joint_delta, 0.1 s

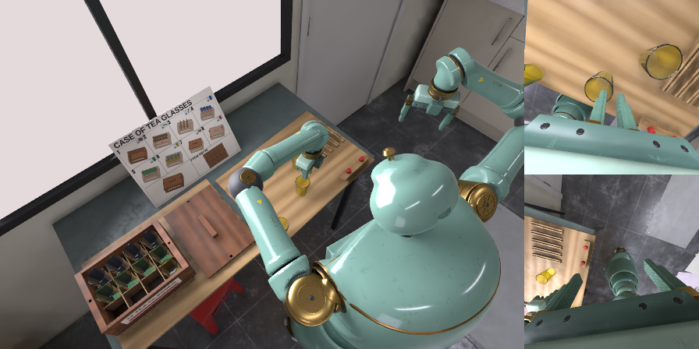R joints 140 78 -97 122 -124 147 -143, 341 -363 316, 1 1 -100, -74 -67 -1, 110. L joints 105 4 -102 85 130 -100 136, 459 -32 116, -3 6 -100, 43 -90 -7, 18. Torso joints 302. Base. Camera 7 353 1066, 48 -22 -85, -48 -87 -5

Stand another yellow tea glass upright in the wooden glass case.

R500502499499499500498500 L500498499497501499500500 B500500500
